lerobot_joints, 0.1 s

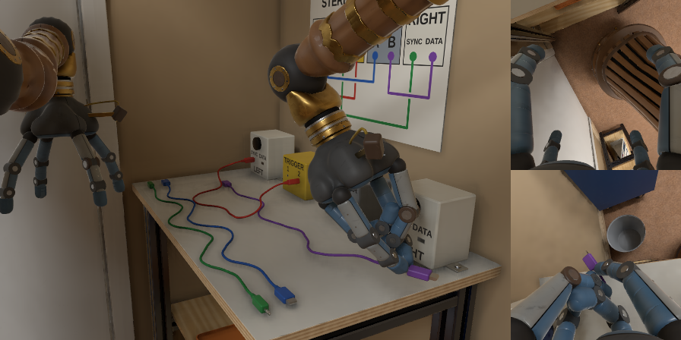R joints 41 79 -132 114 50 -92 -12, 515 -322 858, 10 -56 -82, -16 81 -57, 0, tips 0 19 149, 10 0 178, 0 -24 110, -11 0 179. L joints 89 -45 -45 137 -29 -109 36, 313 247 861, -7 -15 -99, 11 -98 14, 195, tips 0 110 179, 110 0 179, 0 -110 179, -110 0 179. Torso joints 465. Base. Camera 1 -575 1127, 68 69 -26, 71 -70 0
{"right_j1.pos": 40.7, "right_j2.pos": 78.8, "right_j3.pos": -132.4, "right_j4.pos": 114.0, "right_j5.pos": 50.4, "right_j6.pos": -92.2, "right_j7.pos": -12.0, "right_grip.pos": 0, "right_thumb_x.pos": 0.0, "right_thumb_y.pos": 18.7, "right_thumb_z.pos": 148.8, "right_index_x.pos": 10.0, "right_index_y.pos": 0.4, "right_index_z.pos": 178.5, "right_middle_x.pos": 0.0, "right_middle_y.pos": -24.3, "right_middle_z.pos": 109.6, "right_ring_x.pos": -10.9, "right_ring_y.pos": 0.4, "right_ring_z.pos": 178.7, "left_j1.pos": 89.3, "left_j2.pos": -45.3, "left_j3.pos": -44.5, "left_j4.pos": 136.9, "left_j5.pos": -29.2, "left_j6.pos": -109.0, "left_j7.pos": 36.3, "left_grip.pos": 100, "left_thumb_x.pos": 0.0, "left_thumb_y.pos": 109.8, "left_thumb_z.pos": 178.8, "left_index_x.pos": 109.9, "left_index_y.pos": 0.0, "left_index_z.pos": 178.8, "left_middle_x.pos": 0.0, "left_middle_y.pos": -109.9, "left_middle_z.pos": 178.8, "left_ring_x.pos": -109.9, "left_ring_y.pos": 0.0, "left_ring_z.pos": 178.8, "t1.pos": 464.5, "forward.pos": 0.0, "left.pos": 0.0, "turn_left.pos": 0.0}

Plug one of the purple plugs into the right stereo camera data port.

{"right_j1.pos": 41.4, "right_j2.pos": 81.1, "right_j3.pos": -136.0, "right_j4.pos": 117.4, "right_j5.pos": 45.3, "right_j6.pos": -89.3, "right_j7.pos": -15.9, "right_grip.pos": 0, "right_thumb_x.pos": 0.0, "right_thumb_y.pos": 22.7, "right_thumb_z.pos": 143.4, "right_index_x.pos": -2.9, "right_index_y.pos": 0.8, "right_index_z.pos": 170.5, "right_middle_x.pos": 0.0, "right_middle_y.pos": -26.3, "right_middle_z.pos": 113.5, "right_ring_x.pos": 1.6, "right_ring_y.pos": -0.1, "right_ring_z.pos": 171.1, "left_j1.pos": 89.3, "left_j2.pos": -45.3, "left_j3.pos": -44.5, "left_j4.pos": 136.9, "left_j5.pos": -29.2, "left_j6.pos": -109.0, "left_j7.pos": 36.3, "left_grip.pos": 100, "left_thumb_x.pos": 0.0, "left_thumb_y.pos": 109.8, "left_thumb_z.pos": 178.8, "left_index_x.pos": 109.9, "left_index_y.pos": 0.0, "left_index_z.pos": 178.8, "left_middle_x.pos": 0.0, "left_middle_y.pos": -109.9, "left_middle_z.pos": 178.8, "left_ring_x.pos": -109.9, "left_ring_y.pos": 0.0, "left_ring_z.pos": 178.8, "t1.pos": 464.5, "forward.pos": 0.1, "left.pos": 0.0, "turn_left.pos": 0.0}
